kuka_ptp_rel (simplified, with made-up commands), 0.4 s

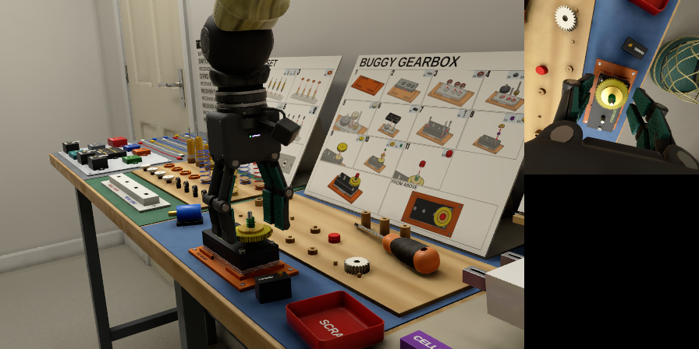R joints 119 25 39 108 -72 -48 -6, 698 -103 68, 1 0 -100, -94 33 -1, 66. Torso joints 709. Camera 214 -556 291, 73 64 -24, 65 -76 -6

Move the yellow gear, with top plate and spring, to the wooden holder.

PTP_REL {A1 0.33, A2 0.14, A3 -0.01, A4 0.20, A5 0.19, A6 -0.11, A7 -0.12}
GRIP(43.9)
